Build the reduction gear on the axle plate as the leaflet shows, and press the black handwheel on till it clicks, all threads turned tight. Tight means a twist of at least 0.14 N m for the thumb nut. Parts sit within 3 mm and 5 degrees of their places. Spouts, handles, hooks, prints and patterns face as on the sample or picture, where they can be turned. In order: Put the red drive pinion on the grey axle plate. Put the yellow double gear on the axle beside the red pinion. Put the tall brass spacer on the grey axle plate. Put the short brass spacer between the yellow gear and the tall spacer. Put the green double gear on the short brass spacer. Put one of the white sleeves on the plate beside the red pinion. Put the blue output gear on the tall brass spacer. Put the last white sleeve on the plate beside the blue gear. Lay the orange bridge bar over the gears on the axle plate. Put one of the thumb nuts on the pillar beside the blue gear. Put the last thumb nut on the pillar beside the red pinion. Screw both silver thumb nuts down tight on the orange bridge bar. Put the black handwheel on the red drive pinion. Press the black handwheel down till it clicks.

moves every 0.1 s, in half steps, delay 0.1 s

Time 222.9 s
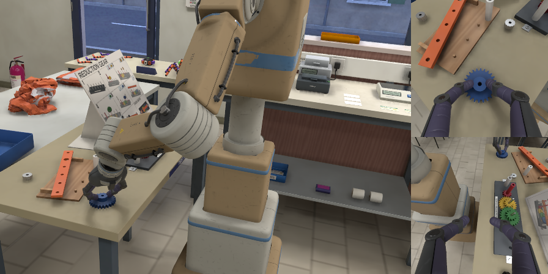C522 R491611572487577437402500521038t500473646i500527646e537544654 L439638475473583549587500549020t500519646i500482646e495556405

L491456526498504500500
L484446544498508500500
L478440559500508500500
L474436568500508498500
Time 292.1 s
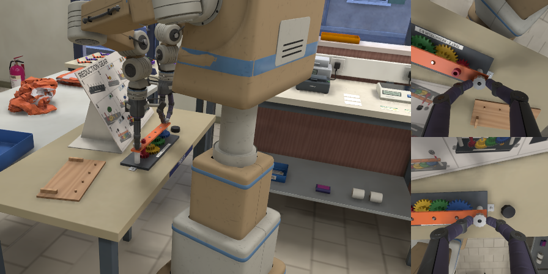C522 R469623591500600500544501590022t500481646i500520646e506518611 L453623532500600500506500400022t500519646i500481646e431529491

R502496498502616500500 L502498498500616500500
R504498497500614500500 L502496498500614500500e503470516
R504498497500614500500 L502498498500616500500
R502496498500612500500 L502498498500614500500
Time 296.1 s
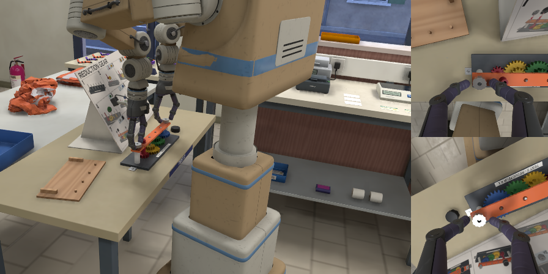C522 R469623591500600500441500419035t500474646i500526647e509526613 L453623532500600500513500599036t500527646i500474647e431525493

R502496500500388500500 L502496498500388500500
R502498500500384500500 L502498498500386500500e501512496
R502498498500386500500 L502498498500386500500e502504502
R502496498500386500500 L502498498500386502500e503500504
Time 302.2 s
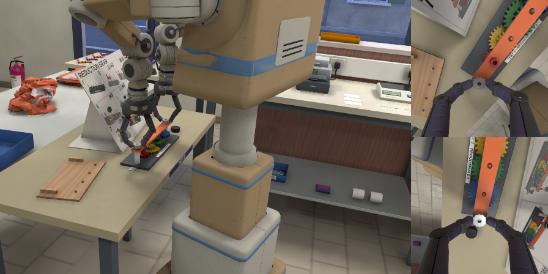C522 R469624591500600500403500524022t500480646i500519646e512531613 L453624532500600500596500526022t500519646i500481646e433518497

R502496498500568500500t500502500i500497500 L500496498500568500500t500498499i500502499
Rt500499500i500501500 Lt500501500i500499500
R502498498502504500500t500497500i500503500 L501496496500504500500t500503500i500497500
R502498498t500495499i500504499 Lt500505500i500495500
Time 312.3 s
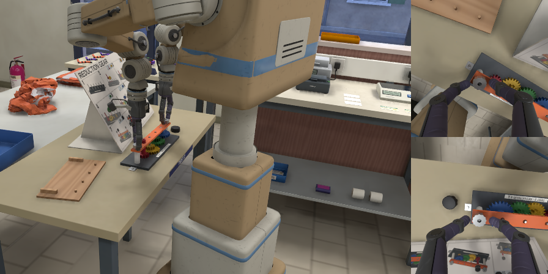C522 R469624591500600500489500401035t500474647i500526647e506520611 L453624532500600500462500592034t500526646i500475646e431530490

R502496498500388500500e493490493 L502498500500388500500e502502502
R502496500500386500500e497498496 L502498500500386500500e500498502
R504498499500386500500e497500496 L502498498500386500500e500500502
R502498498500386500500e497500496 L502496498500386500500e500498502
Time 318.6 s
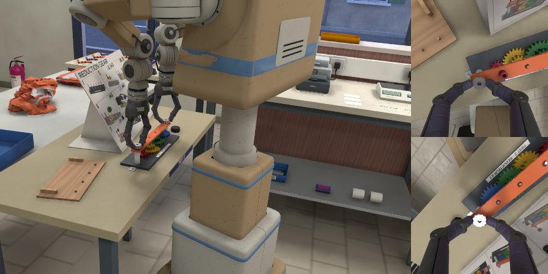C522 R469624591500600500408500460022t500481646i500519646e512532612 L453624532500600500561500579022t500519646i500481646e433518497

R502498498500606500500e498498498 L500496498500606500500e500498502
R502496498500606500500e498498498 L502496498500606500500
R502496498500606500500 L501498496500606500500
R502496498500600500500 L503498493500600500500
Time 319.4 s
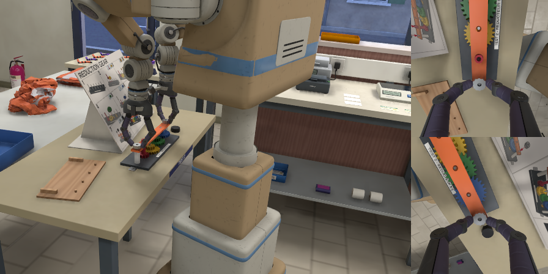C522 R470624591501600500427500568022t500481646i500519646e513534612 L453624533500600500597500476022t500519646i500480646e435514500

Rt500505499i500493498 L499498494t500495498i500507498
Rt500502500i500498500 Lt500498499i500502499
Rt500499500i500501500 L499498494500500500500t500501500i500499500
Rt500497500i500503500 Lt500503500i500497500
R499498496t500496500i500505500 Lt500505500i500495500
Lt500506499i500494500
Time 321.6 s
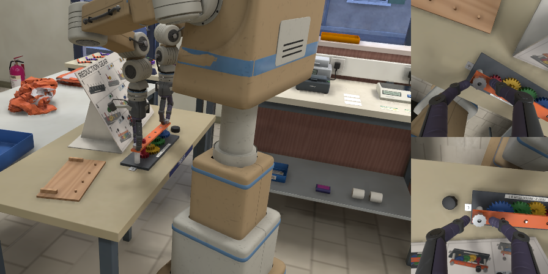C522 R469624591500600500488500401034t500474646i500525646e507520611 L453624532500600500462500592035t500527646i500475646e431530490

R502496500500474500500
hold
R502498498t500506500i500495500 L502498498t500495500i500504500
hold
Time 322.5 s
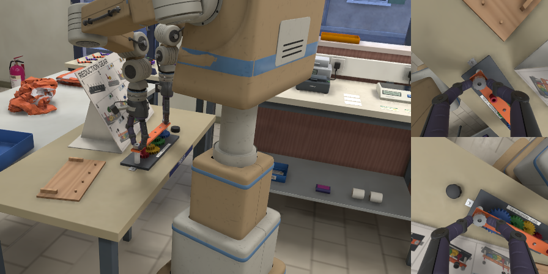C522 R469624591500600500517500402023t500480647i500520647e506519611 L453624532500600500437500578025t500521646i500479646e431530490

Rt500522490i500472486 Lt500485494i500520492
Rt500528486i500463479 Lt500475489i500532483
Lt500473487i500536480
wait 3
R504496497500540500500 L502496498500540500500
R504496497500580500500 L502496498500580500500
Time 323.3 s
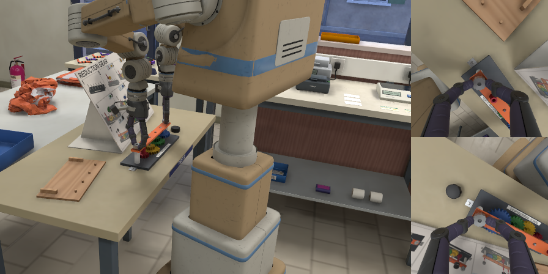C522 R469624591500600500514500401019t500482646i500518646e506519611 L453624532500600500440500580020t500518645i500482646e431530490

R502496498500598500500 L502496498500596500500
R502496498500596500500e506520501 L502496498500592500500
R503496495500560500500 L501496496500558500500
R507496495500524498500 L501496496500524500500
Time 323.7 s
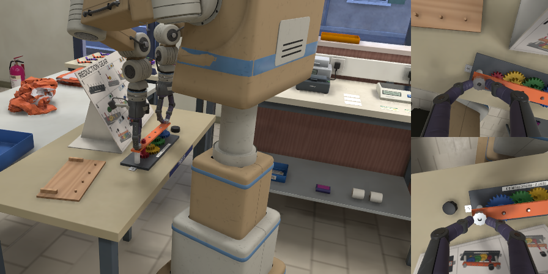C522 R468624591500600500451500413019t500482646i500518646e508523612 L453624532500600500500500600019t500518645i500482646e431526493

hold
hold
R505496495500540500500 L501496496500540500500
R505496495500572500500 L501496496500572500500
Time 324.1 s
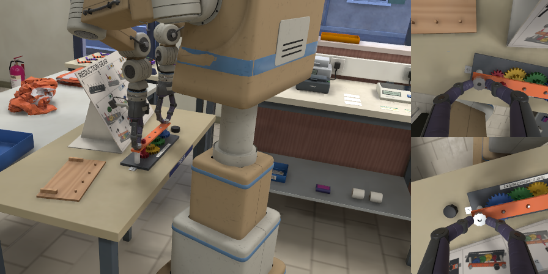C522 R469624591500600500445500416019t500482646i500518646e508523612 L453624532500600499507501600020t500518645i500482646e431526493

R503496495500556500500 L502496498500558500500
R503496495500524500500
L501496496
hold
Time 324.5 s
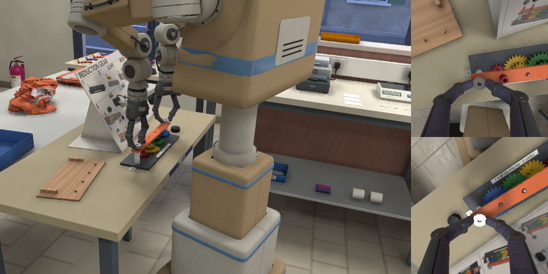C522 R469624591500600500422500438019t500482646i500518646e509526612 L453624532500600499538501593020t500518645i500482646e432523494

R501496496500508500500 L501496496502510500500e498490502
R501496496500540500500 L501496496502542500500
R501496496500568500500e499510496 L501496496500570500500
R501496496500556500500 L505498495498556500500
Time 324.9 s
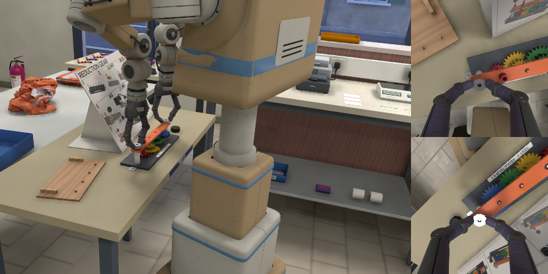C522 R469624591500600500412500453019t500482646i500518646e510527613 L452624533500600500554500584019t500518645i500483645e431522495

L509496492500524500500
L508496490500508498500
hold
hold
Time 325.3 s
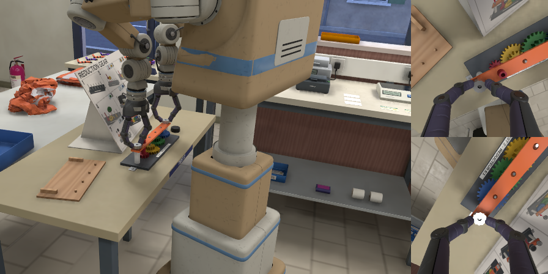C522 R469624592500600500405500469019t500482645i500518646e510527613 L452624533499600500567500574018t500518645i500483645e432520496

Rt500520491i500472487 Lt500481491i500527487
Rt500507498i500490497 Lt500493498i500510497
Rt500499500i500501500 Lt500501500i500499500
Rt500497500i500503500 Lt500503500i500497500
Rt500496500i500504500 L507498493t500504500i500496500
Rt500494500i500506500 Lt500505500i500494500
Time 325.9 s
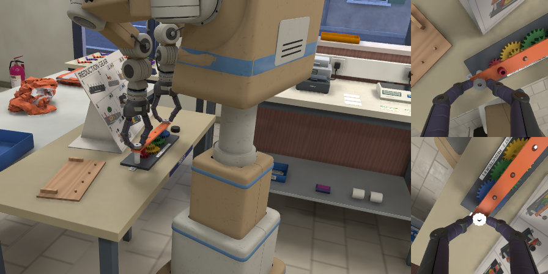C522 R469624591500600500405500469023t500480646i500520646e510527613 L452624533500600500568500574023t500520646i500481646e432520496

Lt500505500
Rt500497500i500503500 Lt500503500
Lt500501500i500499501
R504498497
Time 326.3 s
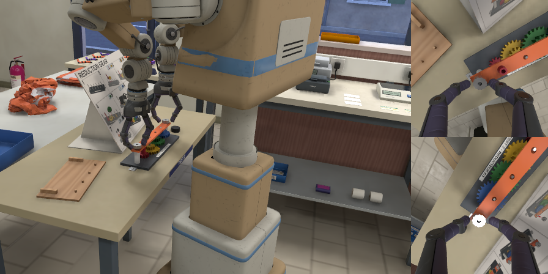C522 R469624591500600500405500469035t500474646i500525646e510527612 L453624532500600500568500573035t500526646i500475646e432520496

hold
hold
hold
Rt500505500i500496500
hold
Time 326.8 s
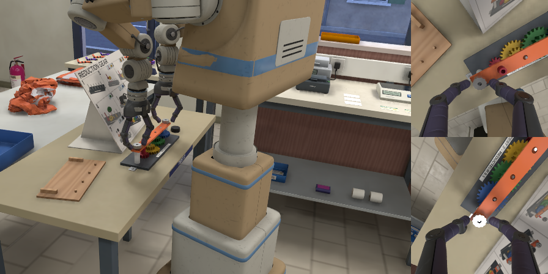C522 R469624591500600500405500469035t500474646i500525646e510528613 L453624532500600500568500573035t500526646i500475647e432520496

Rt500505500
Rt500505500i500496500
Rt500505500i500496500
Rt500500499
Rt500505498i500494498
Rt500516494i500479492
Rt500525488i500467483
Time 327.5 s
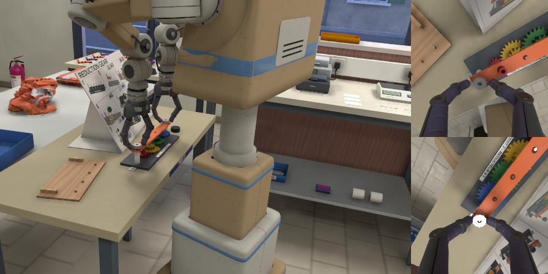C522 R469624591500600500405500469022t500480646i500519646e510528613 L453624532500600500568500573035t500526646i500475647e432520496

Rt500527487i500464481
Rt500525488i500467483
Rt500520491i500472487
Rt500523490i500469485
Rt500525488i500466482
Rt500526487i500464480
R500496500500516500500
R500496500500542500500
R500496500502562500500
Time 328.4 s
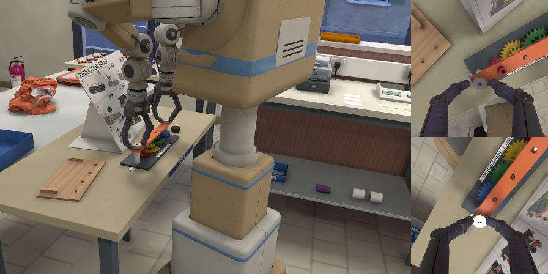C522 R469624591500600500405500470020t500482645i500518646e510528613 L453624532500600500568500573035t500526646i500475647e432520496

R500496500502568500500
R502496498500554500500t500524489i500468483
Rt500526488i500465481
R501496496500508500500
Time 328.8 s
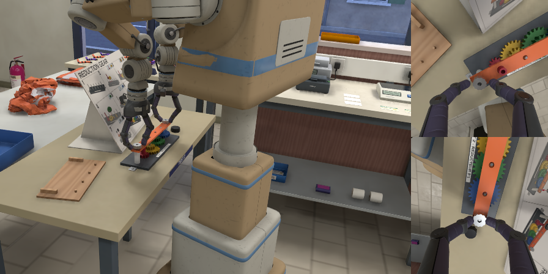C522 R469624591500600500401500515020t500482645i500518646e511531612 L453624532500600500568500573035t500526646i500475647e432520496

hold
hold
R502496498500540500500
R502496498500572500500
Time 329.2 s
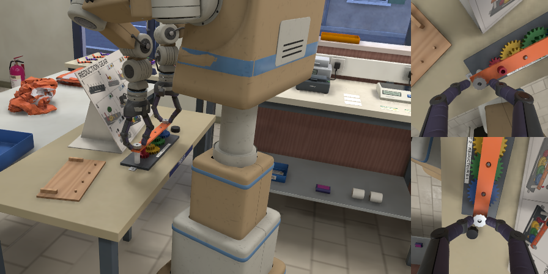C522 R469624591500600500401500517020t500482645i500518646e511531612 L453624532500600500568500573035t500526646i500475647e432520496

R500496492500556500500
hold
R495496487
R493496487498502502500
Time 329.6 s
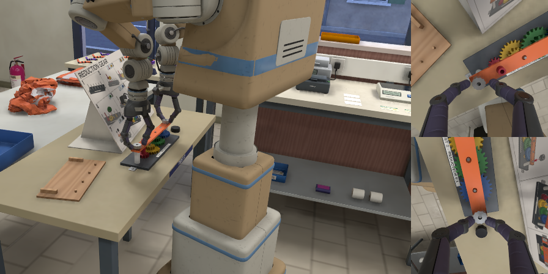C522 R470624592501600501413500549017t500484645i500517645e512533612 L453624532500600500568500573035t500526646i500475647e432520496

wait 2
Rt500518492i500473487
Rt500506498i500490497
Rt500499500i500501500
Rt500497500i500503500
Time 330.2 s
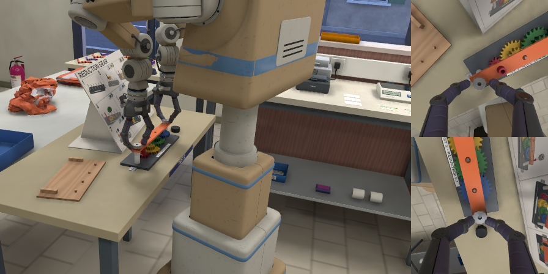C522 R470624592500600501413500549018t500483645i500517646e513533613 L453624532500600500568500573035t500526646i500475647e432520496

Rt500496500i500504500
Rt500495499i500506500
Rt500494500i500506501
R504496499t500496500i500504501
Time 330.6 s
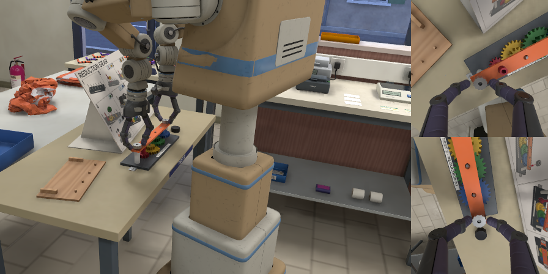C522 R469624591500600500413500549028t500477646i500522646e512533612 L453624532500600500568500573035t500526646i500475647e432520496

hold
hold
hold
R502492500498504500500 L499484494500498500500
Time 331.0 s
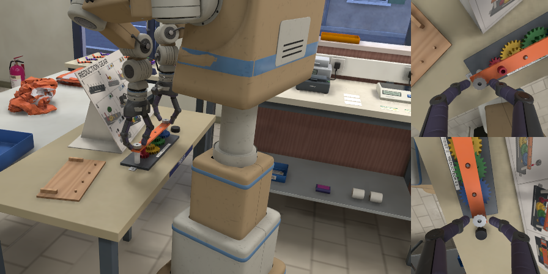C522 R469624591500600500413500549036t500474646i500526647e512533612 L453624532500600500568500573035t500526646i500475647e432520496

R504488501494508503500 L497468486500494500500
R507490507487516508500e530496531 L488448470500488500500
R513494514482524512500 L479436451500480500500
R514496520480528514500 L465448431500474500500
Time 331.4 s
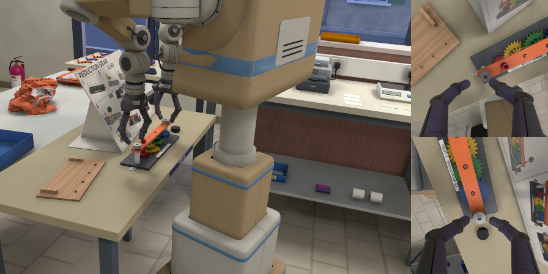C522 R470623592496600494418500557036t500474646i500526647e516533616 L451616528500600500563500577035t500526646i500475647e429516493

R515500524481528516500 L454468415500470500500
R515502524481528518500 L448482406500468500500
R515502526483528519500t500494500i500506500 L447486404498468500500
R515504526483530519500i500507500 L450492408498468500500
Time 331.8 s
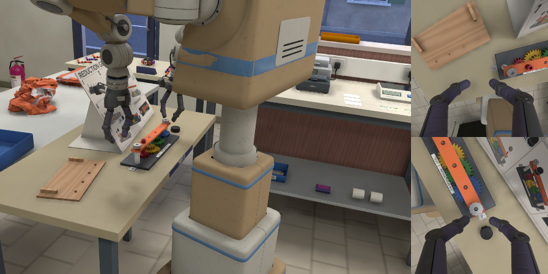C522 R472623597481597482431500573036t500473646i500526647e530535625 L441610510500600501544500590035t500526646i500475647e418510476

R517506523483528519500 L456498419500472500500
R517506523486528521500t500498500 L469504441500480500500
R517508525488528521500 L481506463498486500500
R515510526488528523500 L493504483
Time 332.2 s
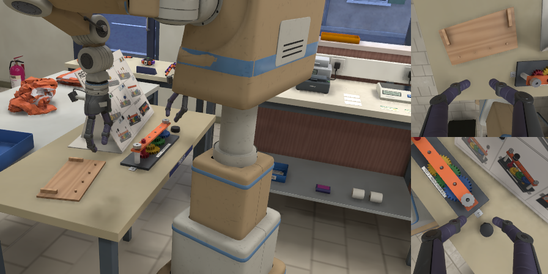C522 R475625602464591478448500586048t500468646i500532647e547538630 L432610496500600501528500596035t500526646i500475647e413509457

R515512524488528523500
R516514521490530524500
R516518519492528524500
R511518514493520520500
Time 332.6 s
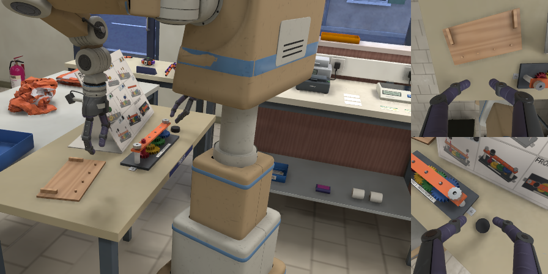C522 R477628608445582481468500595048t500468646i500533647e562542630 L431611495500600500526500597035t500526646i500475647e413509456

R507514507496514513500
R505508503
R502502500
hold
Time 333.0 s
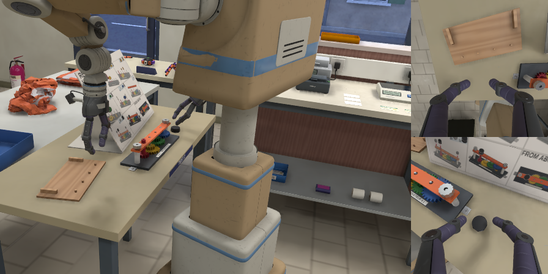C522 R478631610438577484476500597049t500468646i500533647e568544628 L431611495500600500526501597035t500526646i500475647e413509456

hold
R502508498
R502520498e489508496
R502528498e486514492
R502530498500500502500e486518490
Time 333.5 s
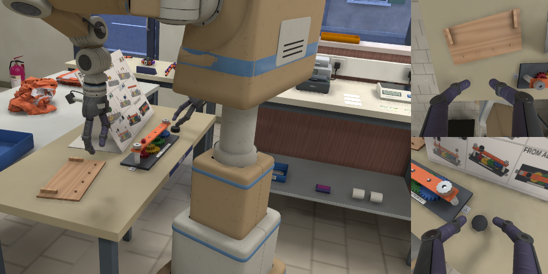C522 R478633610438577484476500597049t500468646i500533647e567546627 L432611495500600500526501597035t500526646i500475647e413509456

R502528498
R502520498
R502508498
hold
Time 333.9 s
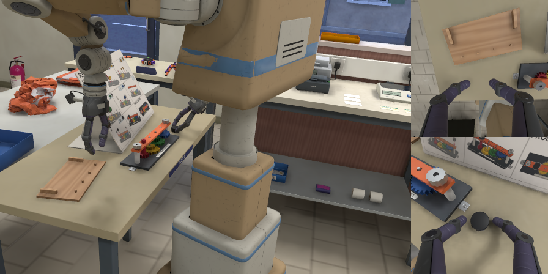C522 R478639610437576484475500597049t500468646i500533647e565549625 L432611495500600500526501597035t500526646i500475647e413509456

hold
Rt500505500i500495500
hold
R500498498i500495500
Rt500504500i500494500
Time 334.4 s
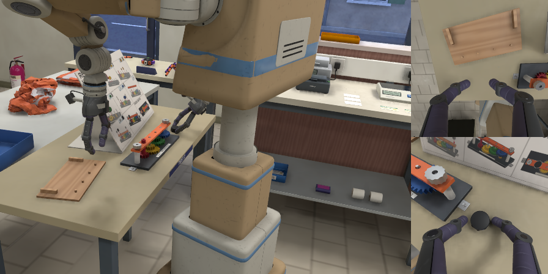C522 R478640610437576484476500597045t500470646i500531647e565549625 L431611495500600500526501597035t500526646i500475647e413509456

Rt500504500i500494500
Rt500504500i500494500
Ri500495499
Rt500509497i500485495
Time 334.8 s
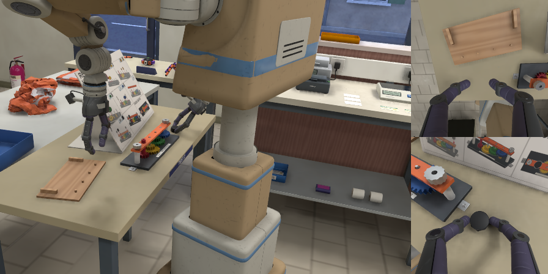C522 R478640610437576484476500597035t500474646i500526647e565549625 L431611495500600500526501597035t500526646i500475647e413509456

Rt500516494i500475490
Rt500516494
Rt500508498i500486496
Rt500508498
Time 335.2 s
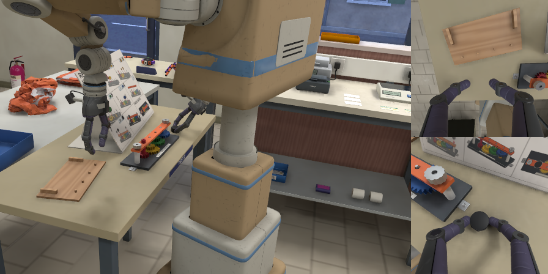C522 R478640610437576484476500597031t500476645i500524646e565549625 L431611495500600500526501597035t500526646i500475647e413509456

hold
hold
R502482498
R501464494500496500500
R497440482500488500500
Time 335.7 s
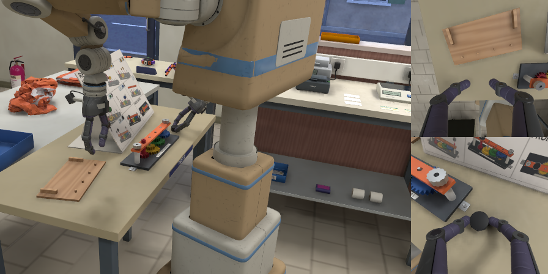C522 R478638610437576484475500597032t500475646i500524646e565548625 L431611495500600500526501597035t500526646i500475647e413509456

R494422467500482500500
R489418451500476500500t500510497i500485495
R482424436500472500500t500512496i500481494
R475438419500470500500t500514495i500478492
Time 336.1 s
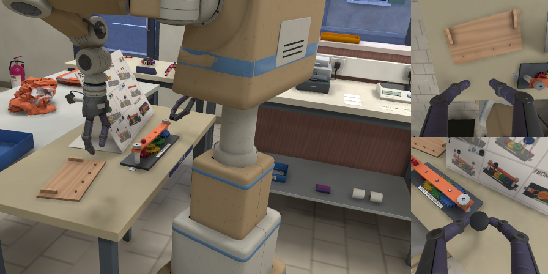C522 R477623602440576476462500592032t500475646i500524646e567542629 L432611495500600499526501597035t500526646i500475647e413509456

R471456410500470500500t500517494i500476491e443498500
R467474402500468500500t500515495i500478492e429506493
R465488399500468500500t500508498i500487496
R465498399500470500500
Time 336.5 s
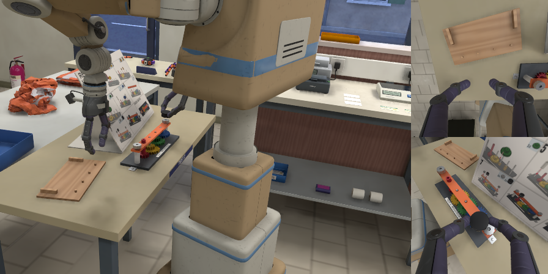C522 R470615582447576463442499582031t500476645i500523646e557541630 L431611495500600499526501597035t500526646i500475647e413509456

R465502399500470500500
R467504400500470498500t500509497
R467504400500470500500e410512456
R469506408500472500500t500512496i500484495
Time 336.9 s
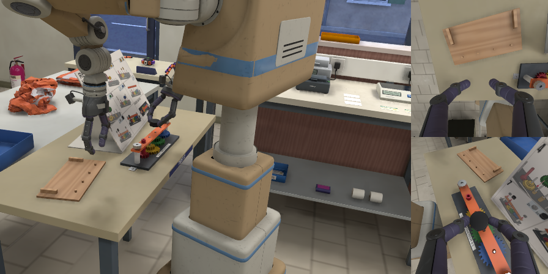C522 R462616561457577452426500567032t500475646i500524646e540546623 L431611495500600500526501597035t500526646i500475647e413509456

R472510418500472500500t500510497i500485496
R481510442500480500500t500512496i500482494
R489508465500488500500t500515495i500479492
R497504484500494500500t500513496i500481494
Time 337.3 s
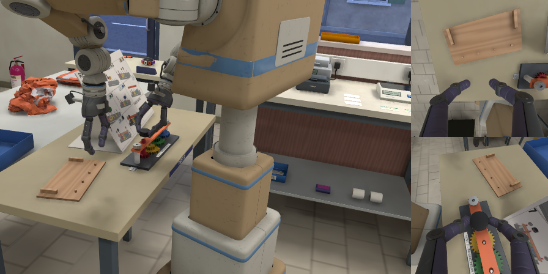C522 R457619546466577446415500553031t500476646i500524646e525548614 L431611495500600500526500597035t500526646i500475647e413509456

R501500496t500509497i500487496
hold
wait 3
R502498502
hold
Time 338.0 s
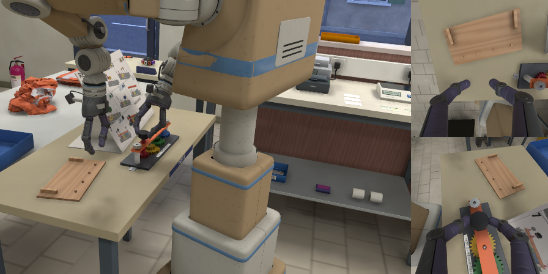C522 R456619545467577445414500551032t500475645i500524646e523548612 L431611495500600500526500597035t500526646i500475647e413509456

R504498501
hold
hold
hold
R502500500500500502500
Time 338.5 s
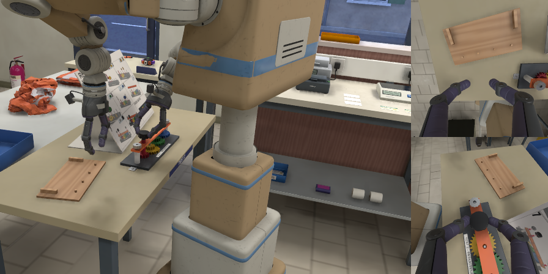C522 R456620545467577445414500552032t500475645i500524646e524548612 L431611495500600500526500597035t500526646i500475647e413509456

R502502498501500504500
R502508498
R502512500
R502514500
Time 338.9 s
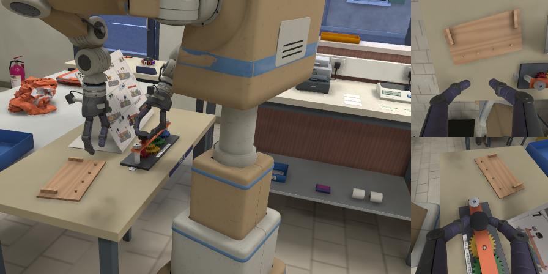C522 R456621545466576445414498552032t500475645i500524646e524549612 L431611495500600500526500597035t500526646i500475647e413509456

R502514500
R502508500
hold
hold
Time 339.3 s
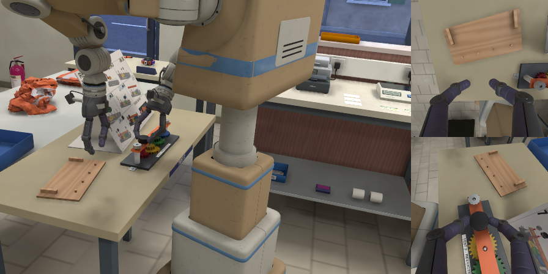C522 R456624545466576445414498551032t500475645i500524646e524550611 L431611495500600500526500597035t500526646i500475647e413509456

Rt500507498i500490497
Rt500502499i500497499
Rt500499500i500501500
Rt500497500i500503500
Rt500495500i500505500
Rt500494500i500506500
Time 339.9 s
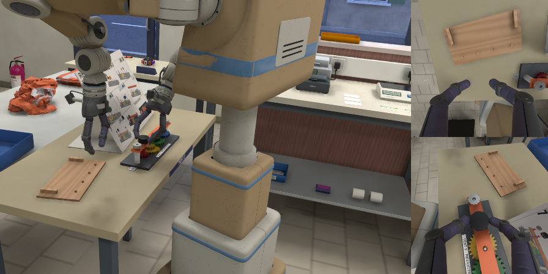C522 R456624545466576445414498551036t500474646i500526647e524550611 L431611495500600500526500597035t500526646i500475647e413509456

Rt500496500i500504500
hold
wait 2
R504488499
R504478499500500498500
